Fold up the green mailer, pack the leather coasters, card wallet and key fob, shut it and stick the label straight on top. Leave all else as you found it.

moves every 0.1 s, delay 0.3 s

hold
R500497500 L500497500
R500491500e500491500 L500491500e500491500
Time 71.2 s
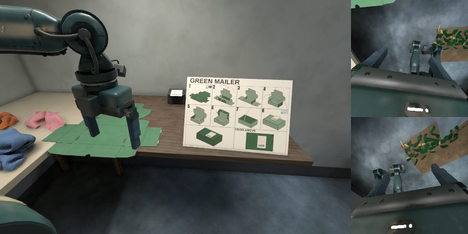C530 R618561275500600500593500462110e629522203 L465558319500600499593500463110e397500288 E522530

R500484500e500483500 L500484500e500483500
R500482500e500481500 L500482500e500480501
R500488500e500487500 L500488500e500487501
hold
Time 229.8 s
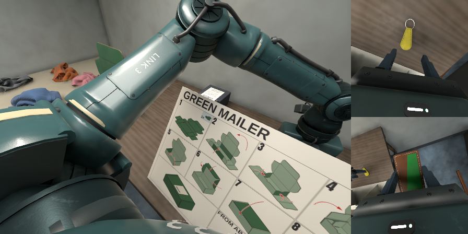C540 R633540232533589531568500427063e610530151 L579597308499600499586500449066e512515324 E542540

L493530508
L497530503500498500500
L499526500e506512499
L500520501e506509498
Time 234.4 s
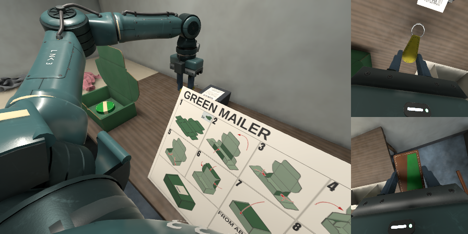C540 R633540232533589531568500427063e611530151 L511576375499600499574500433036e444520343 E542540

hold
Le499508502
Le498516504
Le499519505
Le499518504
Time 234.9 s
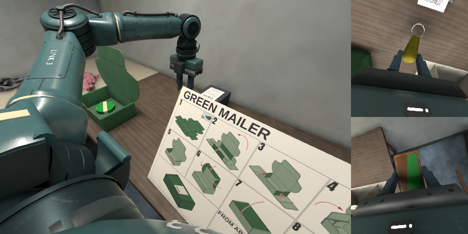C540 R633540232533589530568500427063e610530151 L511576375499600499574500433036e444520343 E542540

L500500501e501517504
Le500517503
L499500500e500518503
Le501520503
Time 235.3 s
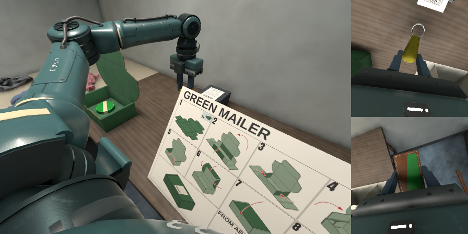C540 R633540232533589531568500427063e610530151 L511576375499600499574500433036e443526345 E542540

Le501518502
Le503517502
L500500500e504515502
Le504512502
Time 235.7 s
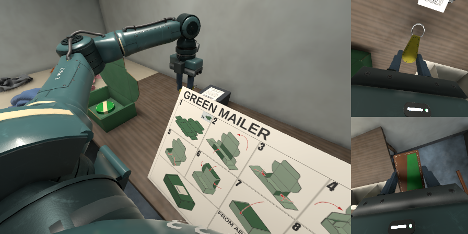C540 R633540232533589531568500427063e610530151 L511576375499600499574500433036e444534346 E542540

hold
hold
hold
hold
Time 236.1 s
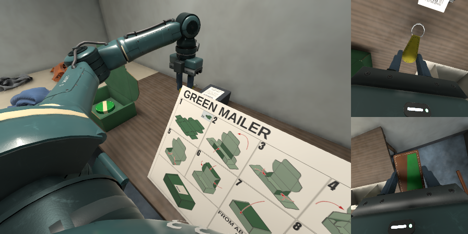C540 R633540232533589531568500427063e610530151 L511576375499600499574500433036e445540347 E542540

hold
B494501500
B482502500
B468504501
B455505501
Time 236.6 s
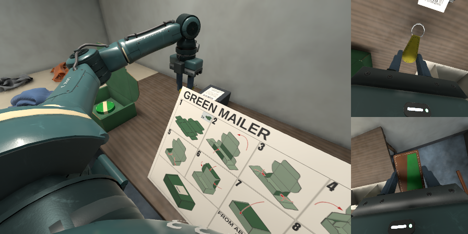C540 R633540232533589531568500427063e610530151 L511576375499600499574500433036e445541347 E542540

B445506501
B439507501
B438507502
B441507502
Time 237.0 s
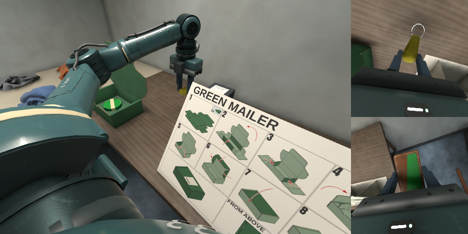C540 R633540232533589530568500427063e610530151 L511577375499600499574500433036e445541346 E542540

B448506501
B459505501
B473503501
L501501501499499500500 B487502500
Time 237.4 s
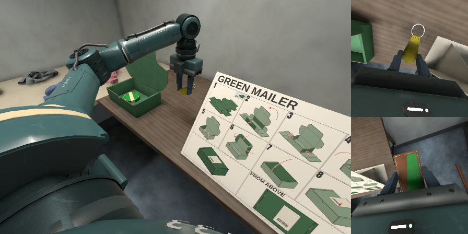C540 R633540232533589531568500427063e611530151 L511576375499600499574500433036e445541347 E542540

hold
B502502500
B502505501
B500508501
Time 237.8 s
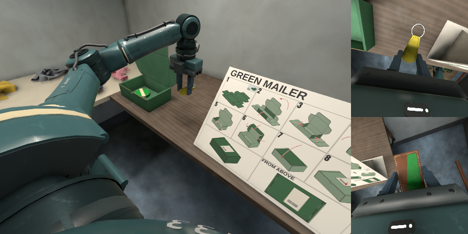C540 R633540232533589531568500427063e611530151 L511576375499600499574500433036e445541347 E542540

B499511501
B499513501
B499515501
B500517501
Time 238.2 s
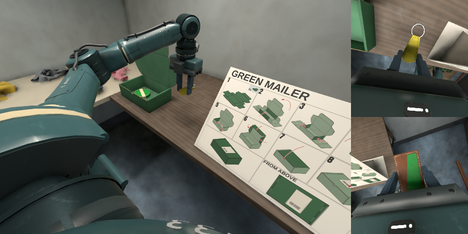C540 R633540232533589531568500427063e610530151 L511576375499600498574500433036e445541347 E542540

B500519501
B500521502
B500523502
B500525502
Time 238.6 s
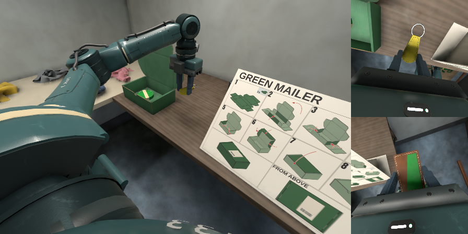C540 R633540232533589531568500427063e610530151 L511576375499600498574500433036e445541347 E542540

B500527502
B499529503
B499531503
B500533502
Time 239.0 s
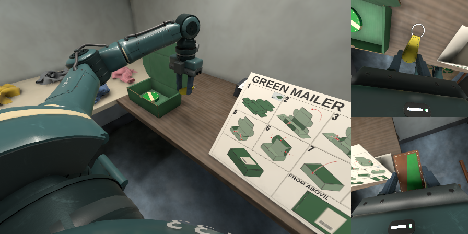C540 R633540232533589531568500427063e610530151 L511576375499600498574500433036e445541347 E542540

B500534502
B500535503
B500536503
B500537503
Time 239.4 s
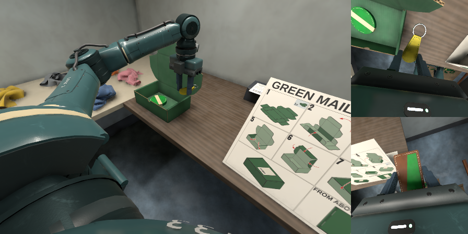C540 R633540232533589531568500427063e610530151 L511576375499600498574500433036e445541347 E542540

B500539503
B500540503
B500541503
B499541504
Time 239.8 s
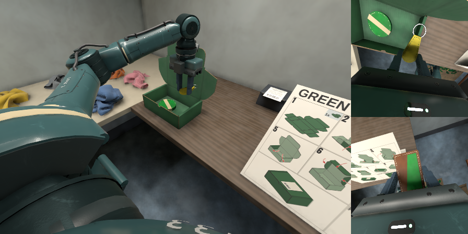C540 R633540232533589531568500427063e610530151 L511576375499600498574500433036e445541347 E542540

B499541504
B500541503
B500542503
B500542503
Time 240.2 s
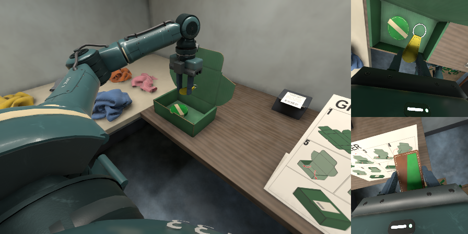C540 R633540232533589530568500427063e610530151 L511576375499600498574500433036e445541347 E542540

B500542503
B500541503
B500541504
B499540504
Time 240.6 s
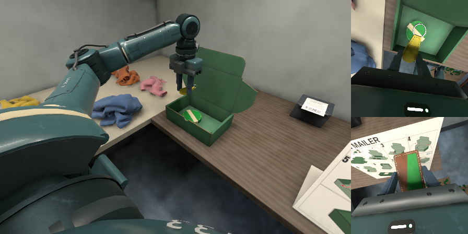C540 R633540232533589530568500427063e609530153 L511576375499600498574500433036e443541348 E542540

B499540503
B500539503
B500538503
B500537503
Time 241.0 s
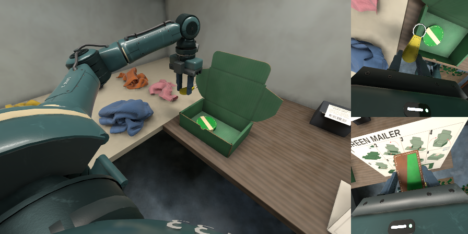C540 R633540232533589530568500427063e610530151 L511576375499600498574500433036e445541347 E542540

B500536503
B500535503
B500533503
B500532502
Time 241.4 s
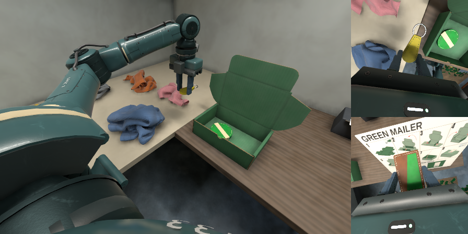C540 R633540232533589530568500427063e610530151 L511576375499600498574500433036e445541347 E542540

B500530502
B500528502
B500526502
B500525502
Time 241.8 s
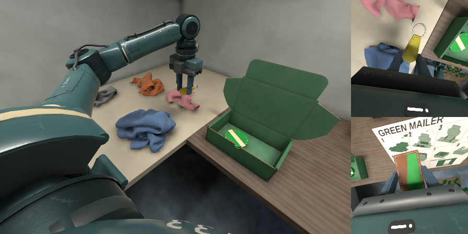C540 R633540232533589530568500427063e609530152 L511576375499600498574500433036e444541348 E542540

B499523502
B499520502
B500518501
B500516501
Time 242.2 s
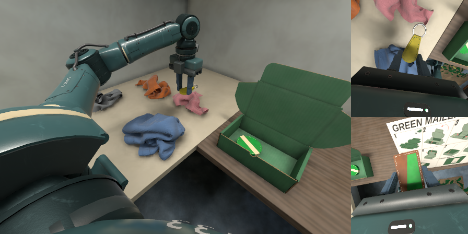C540 R633540232533589531568500427063e610530151 L511576375499600498574500433036e445541347 E542540

B500514501
B500511501
B500509501
B500507501
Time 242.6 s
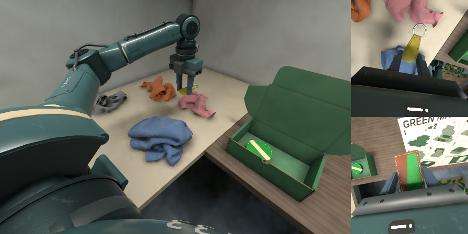C540 R633540232533589531568500427063e610530152 L511576375499600498574500433036e444541347 E542540

B500504500
hold
hold
hold
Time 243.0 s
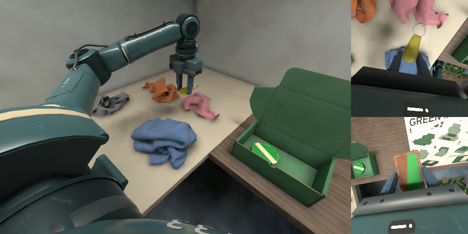C540 R633540232533589530568500427063e610530151 L511576375499600498574500433036e445541347 E542540

hold
E499499
E484498
E456496
E421493
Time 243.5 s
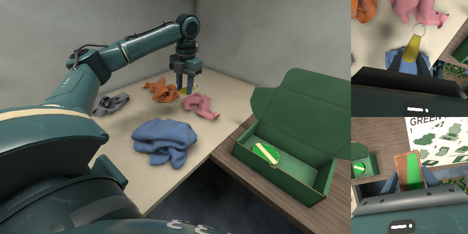C540 R633540232533589530568500427063e610530151 L511576375499600498574500433036e445541347 E542540

E393490
E379488
E383488
E405491
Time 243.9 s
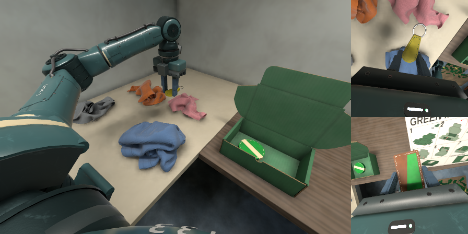C539 R631540250529589535578500437063e620531167 L490577375499600498583500444036e429541337 E534539

E440494
hold
hold
hold
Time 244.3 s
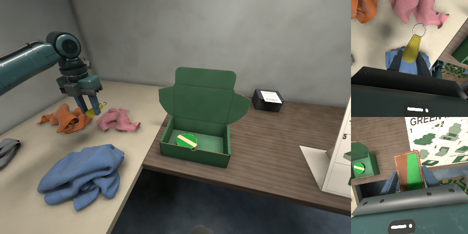C536 R606541308509589544598500481063e635532230 L423578353500600498599500490036e386542291 E506537

hold
hold
hold
R496506502 L518502500
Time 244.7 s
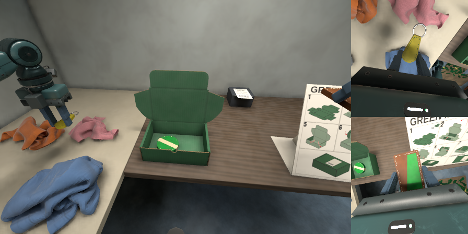C536 R597542319504589545600500491063e634532244 L410578344500600498600500500036e380542279 E500536

R491511504 L537503501500501500500
R490514506 L547504501
R489514506 L547504501500502500500
R489514505 L545504501
R489514505 L545504501
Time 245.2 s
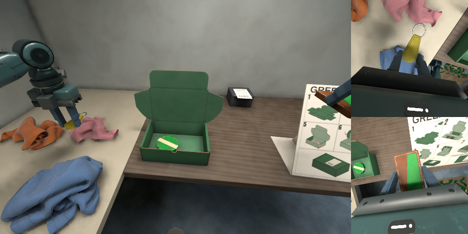C536 R595545320504589545600500491063e634532244 L420579344500600498600500499036e382543281 E500536

R490514505 L546504501500501499500e520500521
R490514505 L546504501e522498520
R489514505 L545504501500502500500e524499520
R489514505 L545504501e526500520
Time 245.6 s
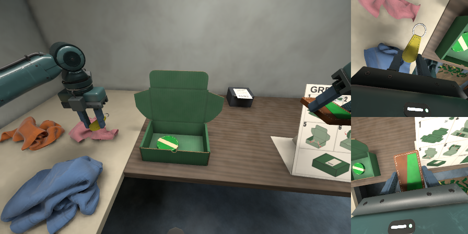C536 R590551322504589545600500491063e634532246 L439581344500600498600500498036e390544290 E500536

R489514505 L546504501500501500500
R490514505 L545504501500501499500
R490514505 L545505501
R489514505 L545504501500501500500
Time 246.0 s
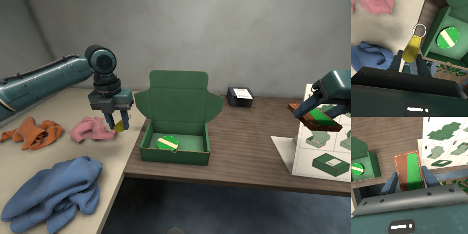C536 R586557324504589545600500491063e633532248 L458582344499600498600500496036e400544298 E500536

R489514505500501500500 L546504501500502500500
R490514505 L545504501
R490513506 L545504501e536498511
R489513505 L545504500500501500500e537496509
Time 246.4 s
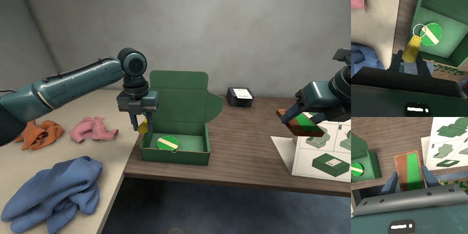C536 R582563326504589545600500491063e632531251 L477584345500600498600500494036e413545305 E500536

R489514505 L545504501501502500500
R489514505 L545505501
R490514505501500500500 L543510501500501499500
R490514505e496495508 L539518500
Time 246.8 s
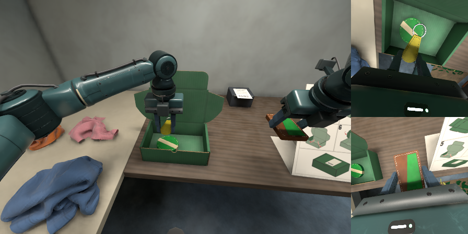C536 R577568329505589545600500490063e631530255 L496586345499600498600500492036e429544310 E500536

R489514505e495495510 L528529501500501500500
R489513506 L517538501
R489514505 L507544501
R490513505 L502542500
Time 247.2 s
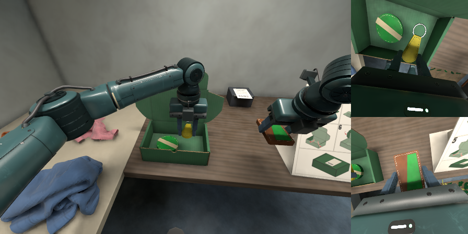C536 R573575331505589545600500490063e629529259 L514591345500600498600500491036e446545311 E500536

R494508503 L499527500
hold
hold
hold
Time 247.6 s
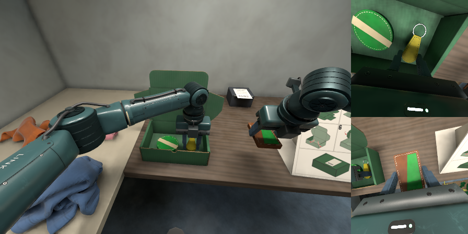C536 R569580333505589545600500490063e627529264 L517609345500600498599500490036e450554310 E500536

L500504500
L500509500
L500512500
R500500500 L500511500501500500510
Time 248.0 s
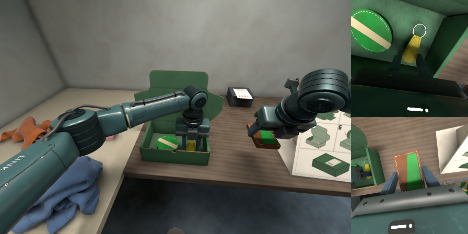C536 R568580333505589545600500490063e627529265 L516609345500600498599500490036e450555310 E500536

L500507500e499500500
L500503500500500500500
hold
hold
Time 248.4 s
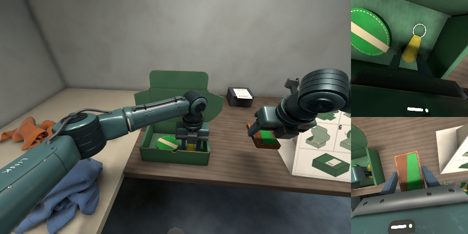C536 R568580333505589545600500490063e627529265 L517614345500600499599500490044e450557310 E500536

hold
L500487499
L500474500
L500467500
L500469500
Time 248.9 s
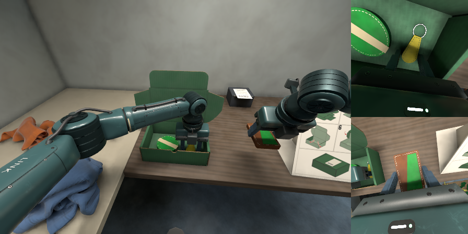C536 R568580333505589545600500490063e627529265 L516614345500600499599500490046e450557310 E500536

R498500500 L499469500
R495500501 L498469500498499498500
R486501503 L494469500492494493500
R478502505 L490471501485489488500e486495501
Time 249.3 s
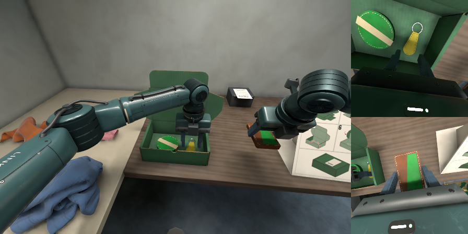C536 R568580333505589545600500490063e627529265 L516603345500600499600500490046e450552311 E500536

R474502506 L484474502482486485500e479498501
R473502506 L480476502481485485500
R473502505e481490523 L477479501481486485500
R473502505 L475482501482486485500
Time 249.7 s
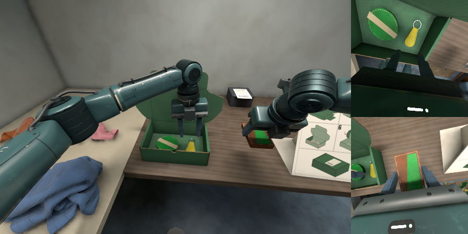C536 R563581334505589545600500490063e624527270 L514590345509599488600490499046e446548311 E500536

R474502506 L473484501482486485500
R474503506 L473486501482486485500
R473502506 L473486502481486485500
R473502505 L472485502481486485500
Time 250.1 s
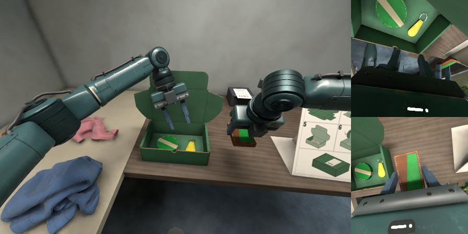C536 R552582337505589546600500490063e616524279 L505580346535588467593472525046e435550311 E500536

R474502505500500501500 L472485502482486485500
R474502505e477495516 L472485501482486486500
R473502505 L473485501482486486500
R473502506 L473485501482486485500
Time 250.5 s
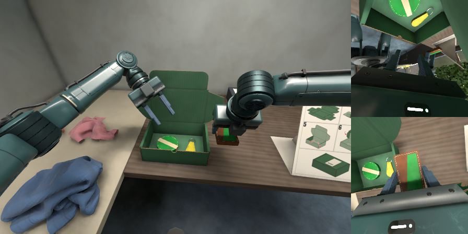C536 R541583339505589545600500490063e608522288 L494574347560567456578464552046e424556308 E500536

R474502506 L472485502482486484500
R474502505 L472485502482486485500
R473502505500500500500 L473484503482486485500
R473503506 L474484505482486485503
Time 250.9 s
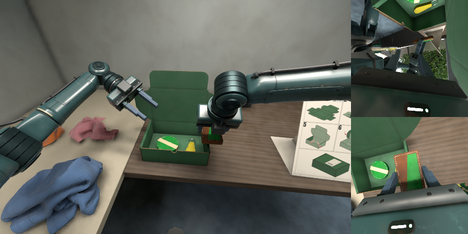C536 R530584342504589545599500490063e598521295 L482568347581540456557467575046e413563302 E500536

R474502506e474498510 L476484510481486485500
R474502505 L479484515481486485500e491517485
R474502505 L484484520483487485500e501519490
R474502505 L489486524486488487500e510518497
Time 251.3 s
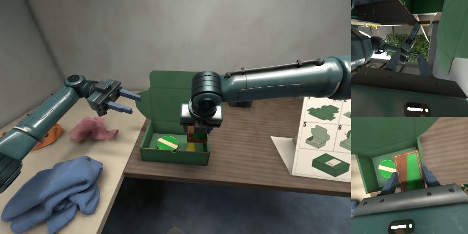C536 R519585344505589545599500490063e588522301 L471561349594511468533479592049e403571294 E500536

R474502506 L494488527491493492500e516504509
R474503506 L499490528
R475506506 L506492528
R476508507 L512495527
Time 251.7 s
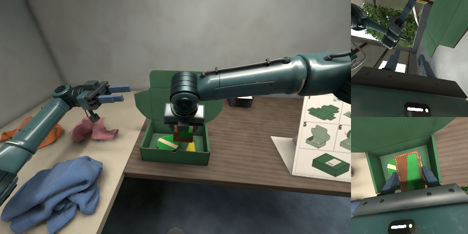C536 R508586347505589545599500490063e577521304 L464554357598485487513499599049e403578290 E500536

R480513507 L518499525
R484518507 L521502522
R491523507 L517503515
R496525507e492512503 L511501508
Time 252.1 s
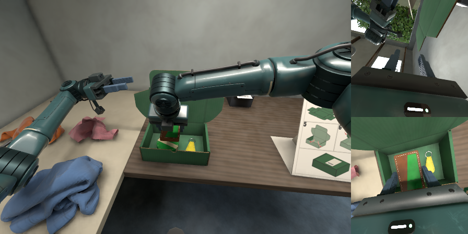C536 R497588349505589545599500490063e566524307 L466551369598482490511502599049e412571300 E500536

R499526507e496511502 L504500504
R500524506 L501500501
R501516503
L500500500
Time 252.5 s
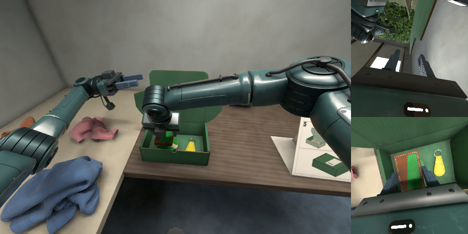C536 R493597352505589545599500490063e560529309 L472551375598483490511501599049e422564305 E500536

hold
hold
hold
hold
